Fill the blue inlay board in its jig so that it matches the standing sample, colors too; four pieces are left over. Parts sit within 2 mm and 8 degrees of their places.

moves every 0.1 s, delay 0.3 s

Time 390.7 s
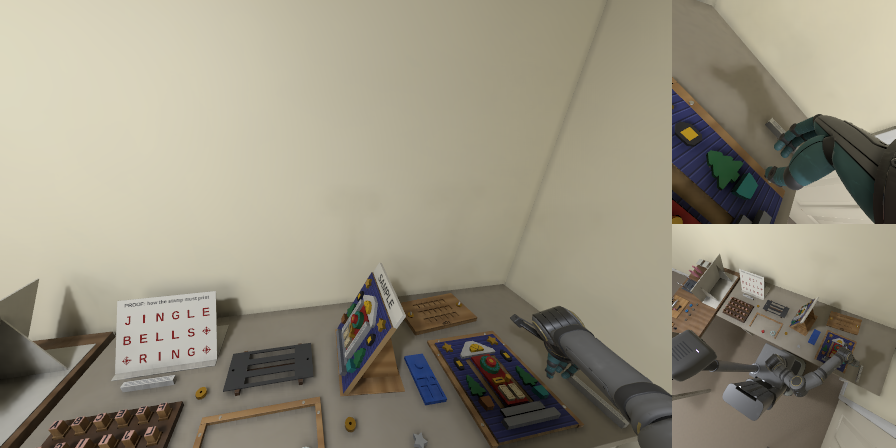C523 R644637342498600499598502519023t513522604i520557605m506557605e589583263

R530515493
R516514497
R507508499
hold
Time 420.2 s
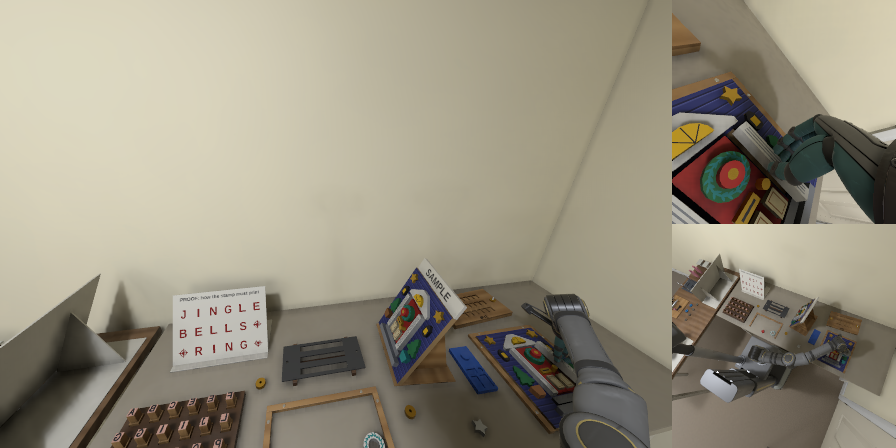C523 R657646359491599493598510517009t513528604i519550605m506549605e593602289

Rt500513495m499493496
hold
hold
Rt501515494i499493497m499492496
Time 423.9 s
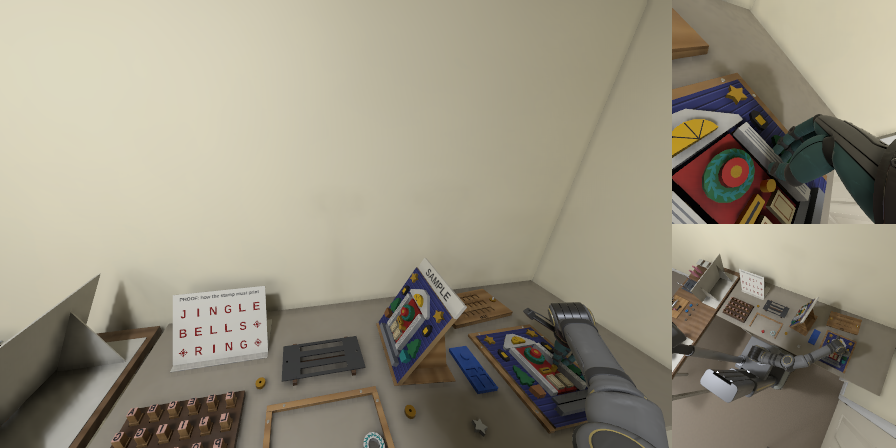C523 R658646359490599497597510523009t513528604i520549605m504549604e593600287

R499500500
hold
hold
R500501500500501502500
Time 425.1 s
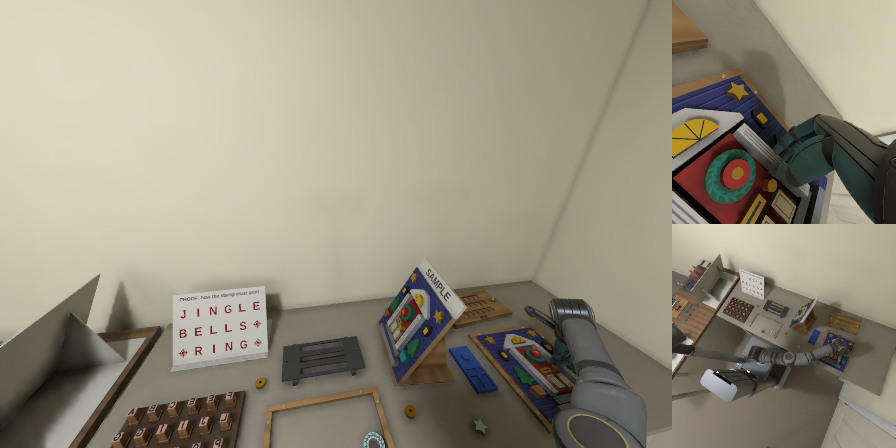C523 R657648359485599496597515520009t511528604i520549605m506550605e592602291

R503502500
R502502500501500499500
R501503500501500497500
R499503499
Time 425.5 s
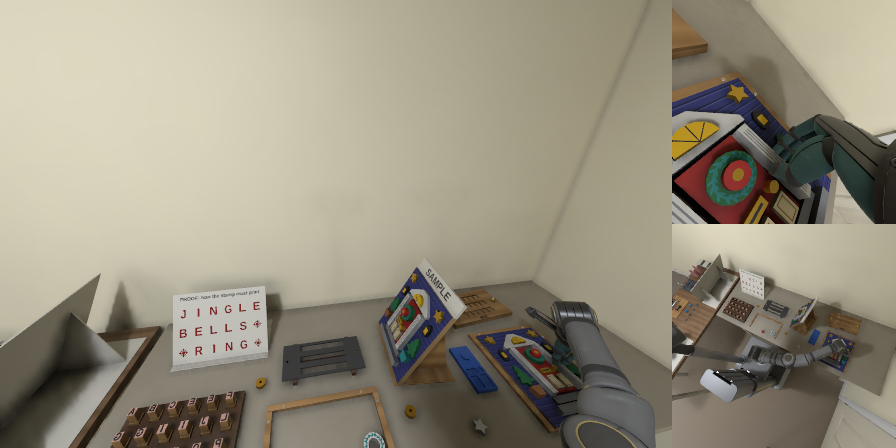C523 R658648359485599499597514520009t512528604i520549605m506549605e593602289

R498503499
hold
hold
hold
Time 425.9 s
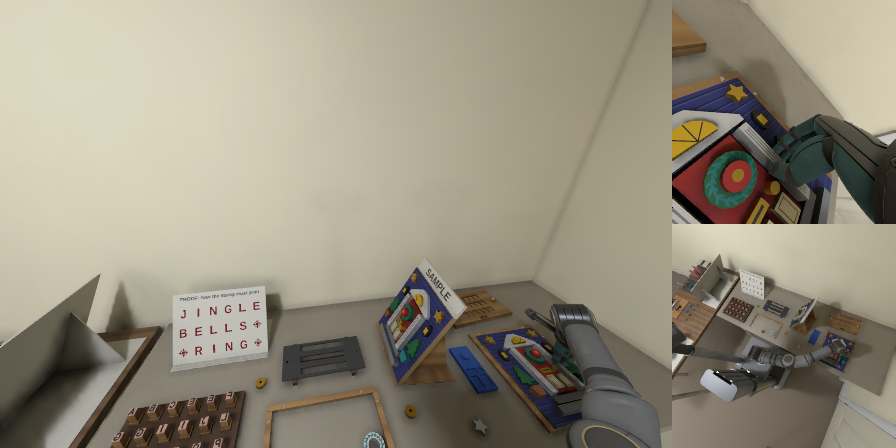C523 R658649359488599500597512520009t512528604i520550605m506549605e594602287

Rt501513496i499494498m499494498
Rt500504499i500498499m500498499
Rt500499500i500501500m500501500
Rt500499500i500501500m500501500
Rt500498500i500502500m500502500
Rt500498500i500502500m500502500
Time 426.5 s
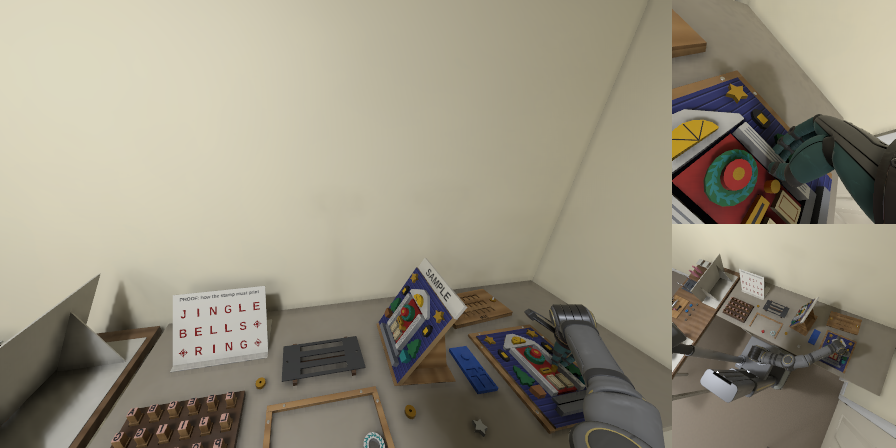C523 R658649359488599500597512520010t513527604i520550605m506550605e594601286

Rt500497500i500503500m500503500
Rm500503500
Ri500502500m500503500
Rm499502500
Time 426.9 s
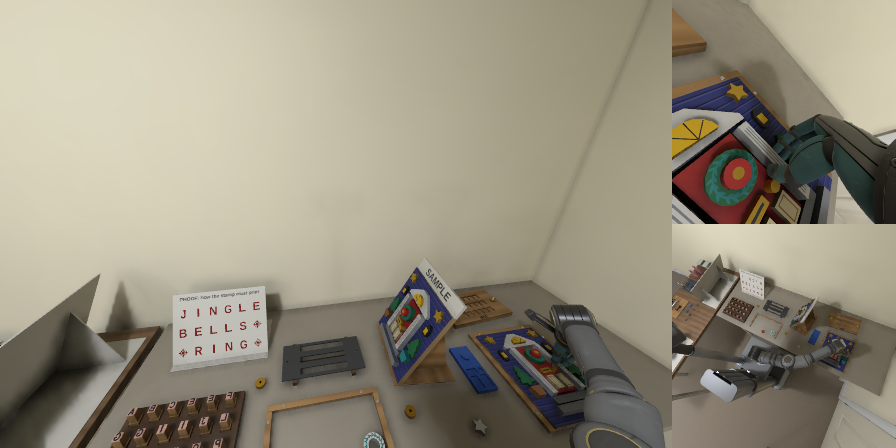C523 R658649359488599500597512520014t513525604i520552605m507552605e594602286

Ri500501500
hold
R500497501m500501500
R500486501
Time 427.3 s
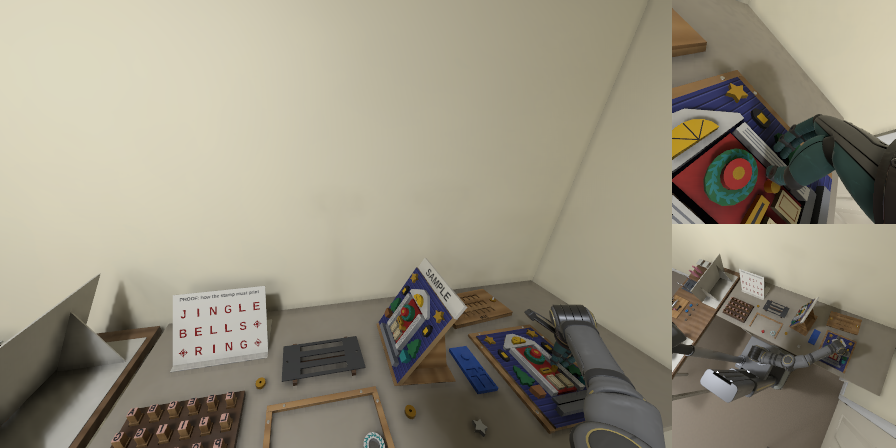C523 R658649359488599500597512521019t513523604i520555605m506555605e594602286

R498473500500499500500
R492463496500496499500
R487463492500493499500
R488473492e502487482
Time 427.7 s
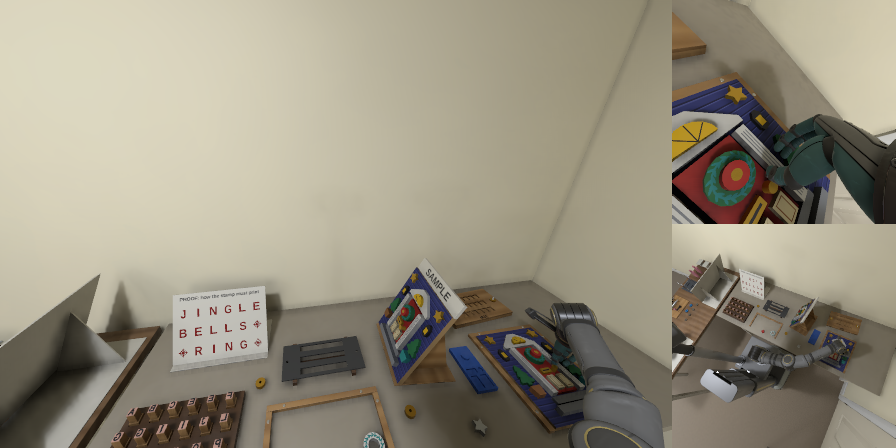C523 R658647359488599500597512521020t513523604i520555605m506556605e593601287

Ri500501500e503499490
R495493497500498500500t500496500i500504500m500503500
R482483489500490499500t500491500i500509500m500509500
R464468477500481498500t500489500i500511500m500511500
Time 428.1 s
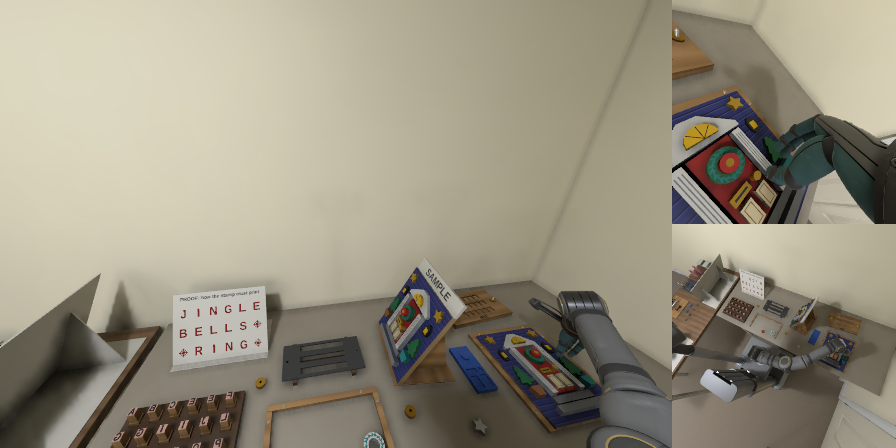C523 R654635357489599500596511527020t513523604i520556605m506556605e593596282

R446458465501471497500e495475427
R436458458501466496500e490481420
R431471455501463496500e486494418
R430485454501463496500e484507423
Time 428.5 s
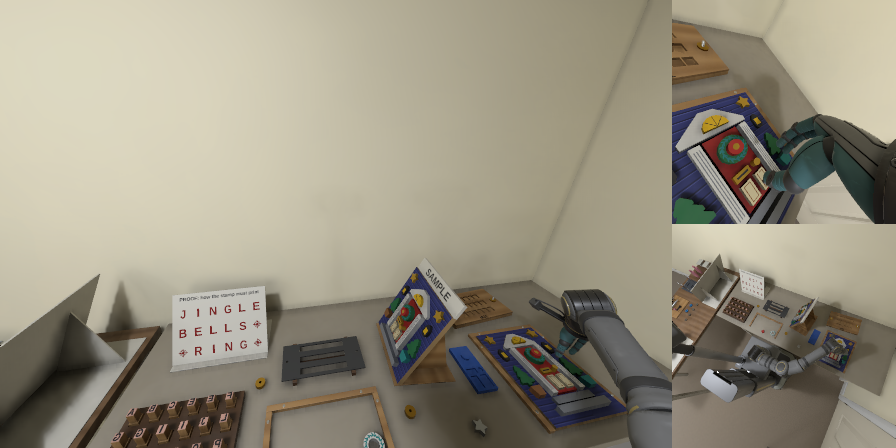C523 R645627350492600498590508544040t512513604i520566605m506566605e593590267

R434496457502465497500e487524433
R442499462502469498500e489531445
R455499471502476499500e492528462
R469500480501483500500e494520476
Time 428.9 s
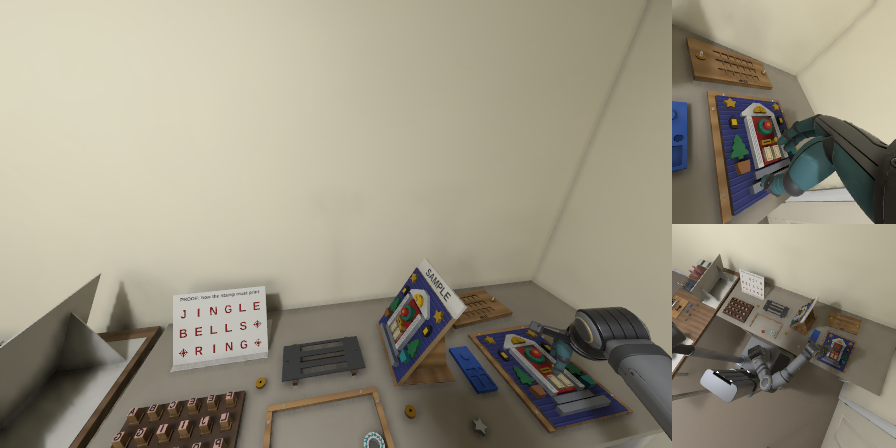C523 R621619335499600498563502578043t512512604i520567605m506568605e588591240

R483500490500490501500
R492500496
hold
hold
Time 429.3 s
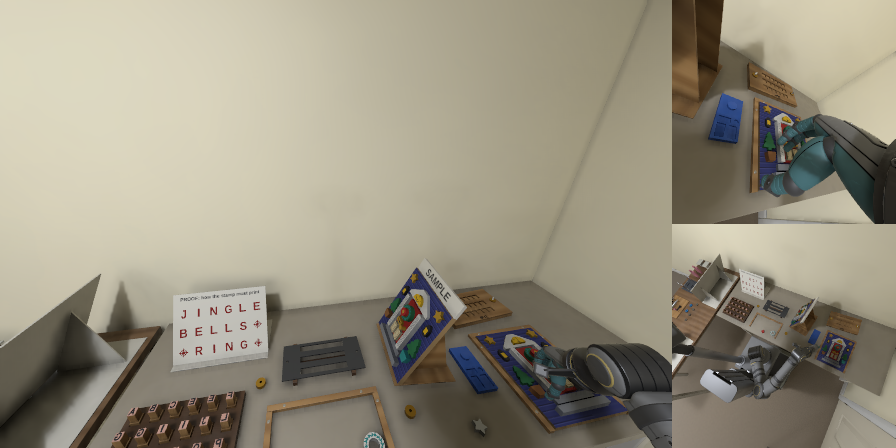C523 R609620326501600501543499590043t512512604i520567605m506568605e586599229

hold
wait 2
R500501502
hold
hold
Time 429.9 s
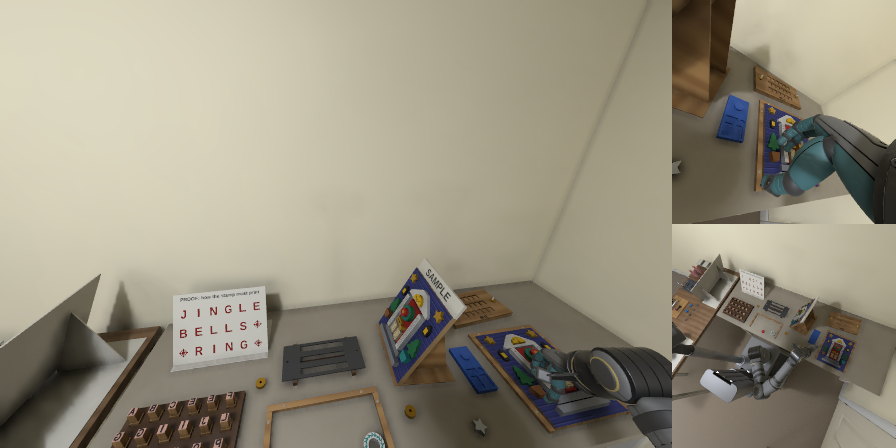C523 R608619326500600500542500591043t512512604i520567605m506568605e586599229

hold
R500487501e496489501
R500473502e492477504
R505462508e490464512
R511459517e495465522
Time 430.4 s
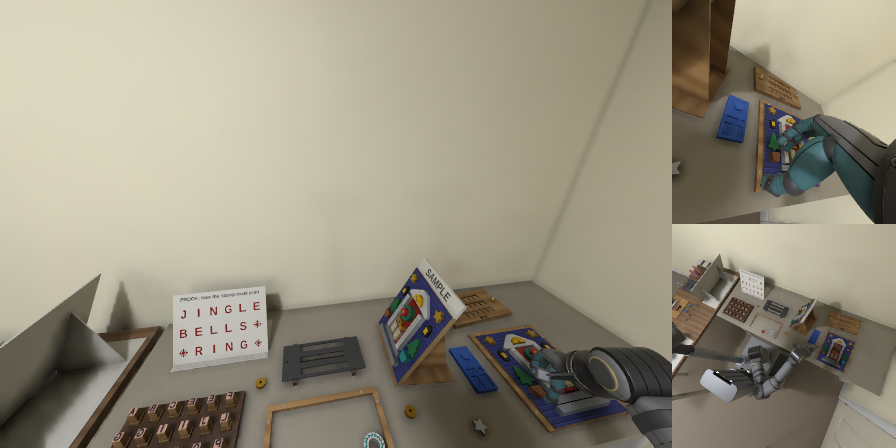C523 R608620326500600500542500591043t512512604i520567605m506568605e586599229

R519457529e503469537
R524453536e508475547
R521446531e506477548
R514440521e500477543
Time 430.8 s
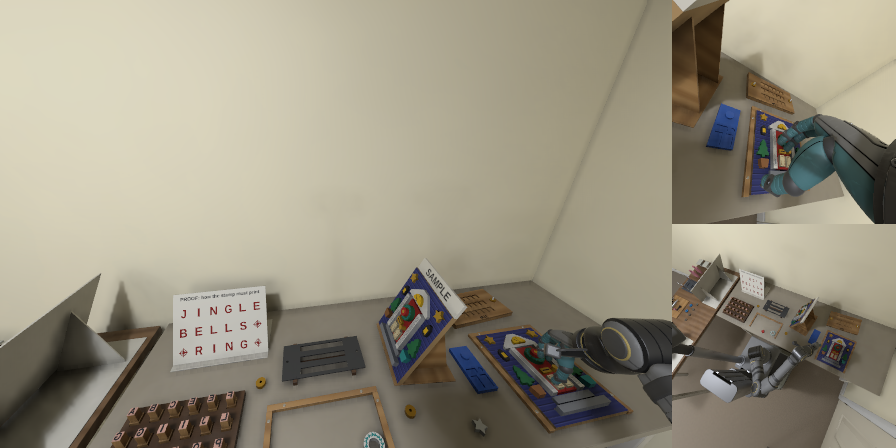C523 R612605331500600500542501591043t512512604i520567605m506568605e584586236

R508437512e494477540
R505439509e490478539
R503458507
R501478504
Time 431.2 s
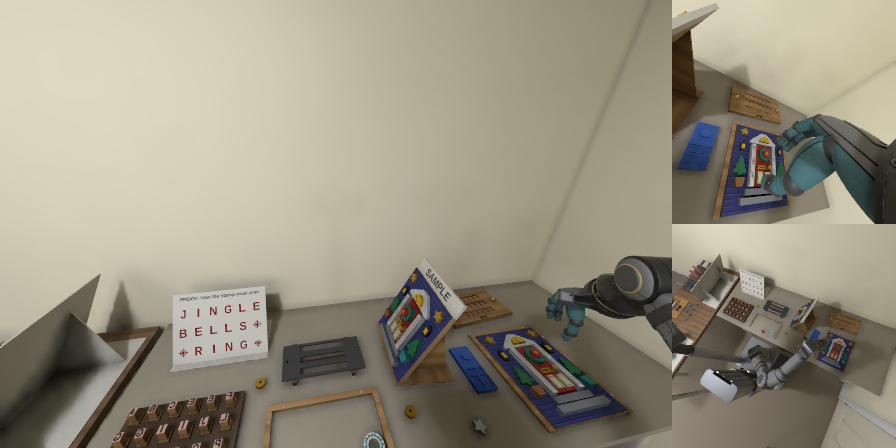C523 R618585339499600500542501591043t512512604i520567605m506568605e585579252

hold
hold
hold
hold
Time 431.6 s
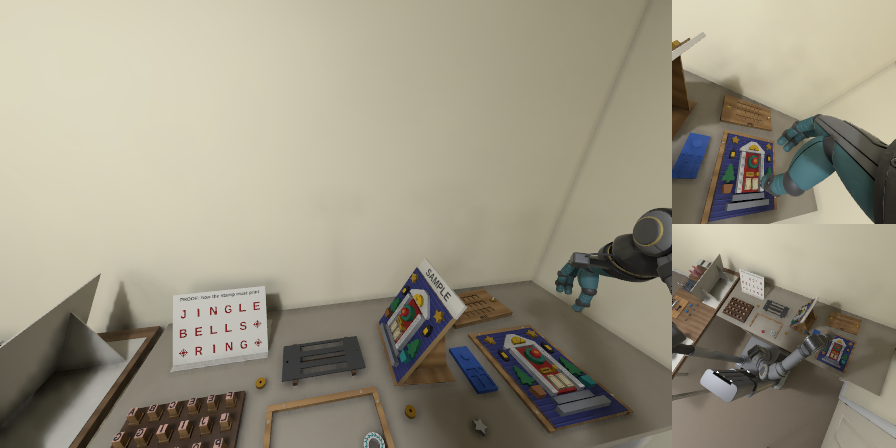C523 R618575341499600500542500591043t512512604i520567605m506568605e583574259

hold
hold
hold
hold
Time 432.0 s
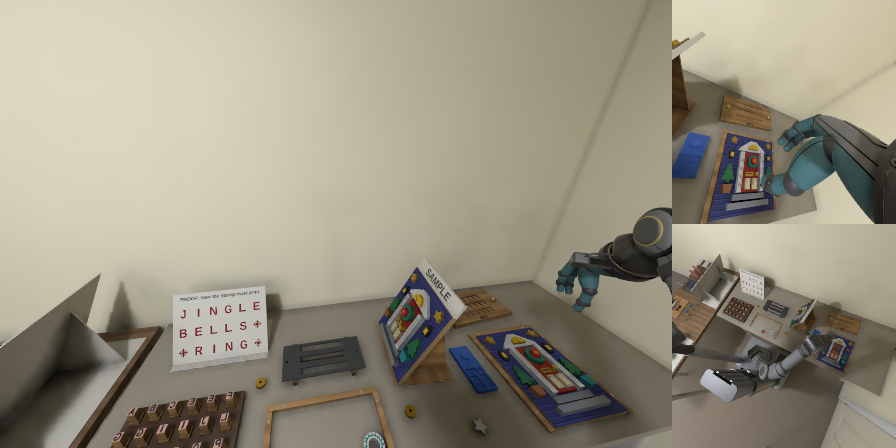C523 R619575341500600500542500591043t512512604i520567605m506568605e583574259

hold
hold
hold
hold
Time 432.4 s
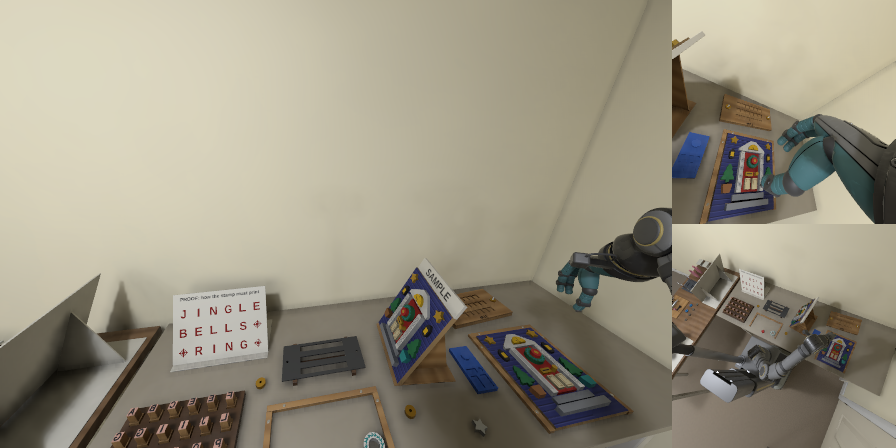C523 R619575341500600500542500591043t512512604i520567605m506568605e583574259

done
